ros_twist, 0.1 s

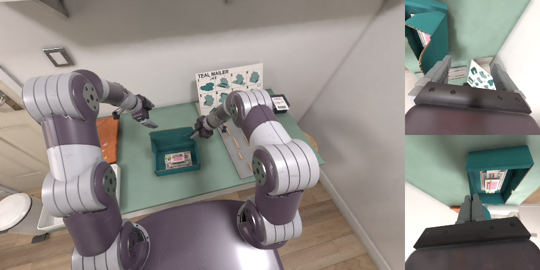R 505 -53 149, 17 56 -81, -98 1 -20, 7. L 569 123 260, 32 -33 -89, 95 7 31, 94. Base. Head -10 54. Camera 15 -12 842, 57 -10 -81, -17 -98 0

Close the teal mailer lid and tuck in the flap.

right_twist: {linear: {x: 0.000, y: 0.000, z: 0.000}, angular: {x: 0.00, y: 0.00, z: 0.00}}
right_gripper: {position: 0.000}
left_twist: {linear: {x: -0.023, y: -0.220, z: 0.071}, angular: {x: -0.01, y: -0.06, z: 0.00}}
left_gripper: {position: 0.094}
cmd_vel: {linear: {x: 0.000, y: 0.000}, angular: {z: 0.00}}
head: {pan: 0.00, tilt: 0.00}
